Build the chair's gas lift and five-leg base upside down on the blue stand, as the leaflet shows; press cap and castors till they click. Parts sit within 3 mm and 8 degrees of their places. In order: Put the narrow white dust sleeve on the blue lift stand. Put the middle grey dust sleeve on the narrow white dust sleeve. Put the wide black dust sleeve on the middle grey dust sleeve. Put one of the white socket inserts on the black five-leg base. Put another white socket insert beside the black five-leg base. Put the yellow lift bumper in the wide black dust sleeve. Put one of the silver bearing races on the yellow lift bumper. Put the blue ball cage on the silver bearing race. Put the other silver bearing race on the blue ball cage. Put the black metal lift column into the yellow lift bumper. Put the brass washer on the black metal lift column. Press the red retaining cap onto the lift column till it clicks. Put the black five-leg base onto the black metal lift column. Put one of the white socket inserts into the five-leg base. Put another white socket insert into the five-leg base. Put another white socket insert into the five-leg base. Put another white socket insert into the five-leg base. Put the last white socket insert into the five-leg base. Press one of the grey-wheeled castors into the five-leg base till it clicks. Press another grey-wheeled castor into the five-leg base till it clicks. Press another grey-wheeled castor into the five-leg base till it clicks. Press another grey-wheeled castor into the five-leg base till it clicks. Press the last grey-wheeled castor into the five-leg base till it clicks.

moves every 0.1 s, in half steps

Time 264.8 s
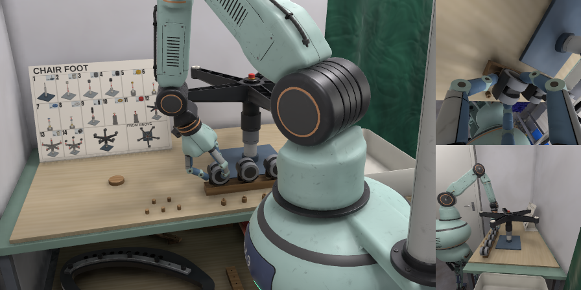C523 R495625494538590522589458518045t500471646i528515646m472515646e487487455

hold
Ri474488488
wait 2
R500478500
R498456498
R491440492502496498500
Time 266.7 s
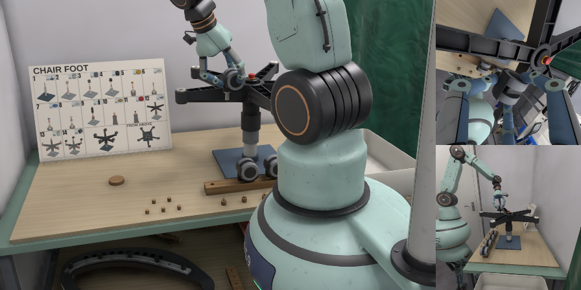C523 R506565515538589525587456523045t500471646i528515646m472515646e515462433

R546436569
R545446579500500502500
R544456585500502502500
R545466589
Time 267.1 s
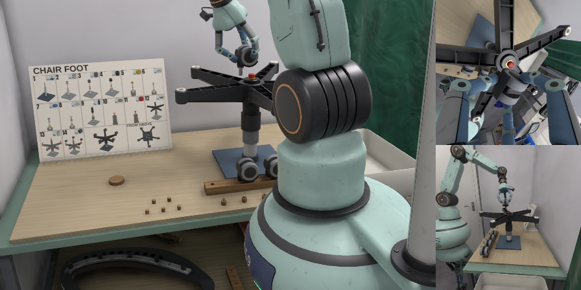C523 R516553533537590523588458522045t500471646i528515646m472515646e518463440

R546474594500502500500
R546484594
R548490596502502502500
R548494594
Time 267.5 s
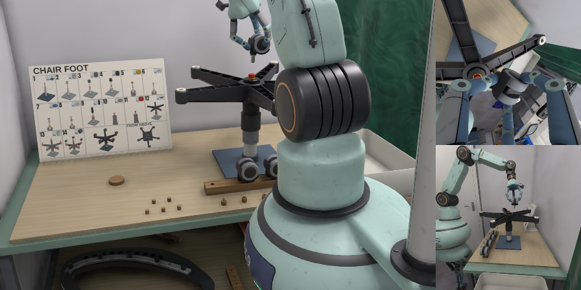C523 R526550554536591522589460521045t500471646i528515646m472515646e520470455

R548498592
R550500592502500500500
R550498592500502500500i473489488
R547496590
